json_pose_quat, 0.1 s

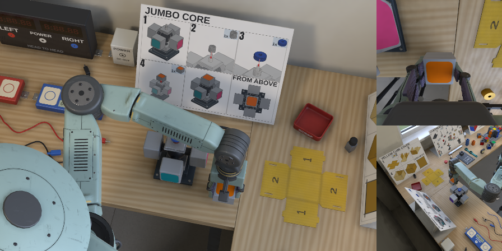R 601 -137 803, 0 0 -100, 36 -93 0, 55. Base. Camera 6 -380 2278, 42 25 -87, 54 -84 1
{"arm": {"position": [0.601, -0.137, 0.803], "rotation": [0.001, -0.983, -0.182, 0.001], "gripper": 0.055}, "base": [0.000, 0.000, 0.000]}

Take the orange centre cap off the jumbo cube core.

{"arm": {"position": [0.601, -0.136, 0.774], "rotation": [-0.001, -0.983, -0.181, -0.001], "gripper": 0.044}}
